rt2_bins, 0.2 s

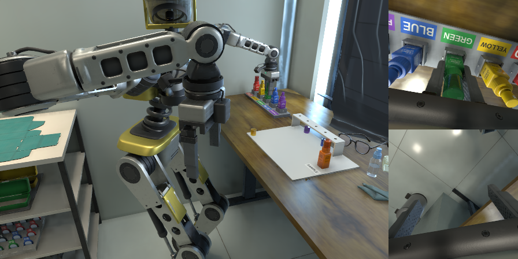R 281 -373 286, 0 0 -100, 0 100 0, 110. L 245 670 71, 0 0 -100, -60 80 0, 27. Base. Camera 451 -810 569, -36 82 -44, 92 38 -3

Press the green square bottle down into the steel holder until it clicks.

0 128 128 128 128 128 128 0 128 128 125 128 128 128 216 128 128 128
